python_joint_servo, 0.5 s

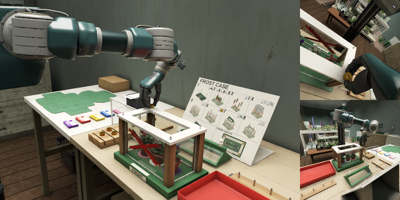R joints 85 14 -101 57 -59 101 49, 535 -35 212, 1 1 -100, -99 12 -1, 18, tips 14 30 124, 24 63 126, 6 62 125, -10 41 57, -22 41 52. Torso joints 854. Base. Camera -129 -849 565, 60 74 -30, 78 -63 1
arm.servo_j([1.487, 0.253, -1.771, 1.000, -1.036, 1.758, 0.854])
arm.gripper.move(0.018)
arm.move_thumb(0.014, 0.030, 0.124)
arm.move_index(0.024, 0.063, 0.126)
arm.move_middle(0.006, 0.062, 0.125)
arm.move_ring(-0.010, 0.041, 0.057)
arm.move_little(-0.022, 0.041, 0.052)
torso.move(0.854)
base.move(0.000, 0.000, 0.000)

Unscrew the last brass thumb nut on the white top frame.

arm.servo_j([1.583, 0.130, -1.936, 1.194, -1.414, 1.878, 0.008])
arm.gripper.move(0.003)
arm.move_thumb(0.016, 0.041, 0.121)
arm.move_index(0.023, 0.055, 0.123)
arm.move_middle(0.006, 0.056, 0.122)
arm.move_ring(-0.010, 0.042, 0.056)
arm.move_little(-0.022, 0.042, 0.051)
torso.move(0.855)
